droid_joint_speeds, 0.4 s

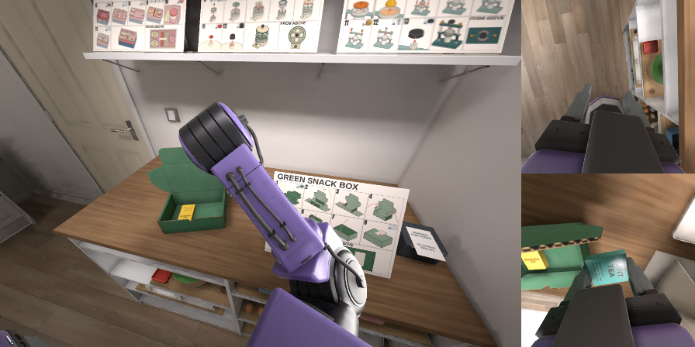R joints 137 -2 -45 94 55 -69 9, 464 -497 141, -1 -1 -100, -72 -70 1, 64. L joints 108 44 82 118 -66 -98 105, 484 112 166, 34 0 -94, -1 -100 0, 60. Torso joints 747. Base. Head -59 36. Camera 95 -75 619, 42 -69 -59, -86 -52 0

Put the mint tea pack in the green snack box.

[-0.30, -0.15, 0.22, -0.49, 0.12, -0.15, 0.73, 0.36, 0.01, 0.00, 0.00, 0.00, 0.01, 0.00, 0.00, 0.36, -0.002, 0.000, 0.000, 0.000, 0.00, 0.00]
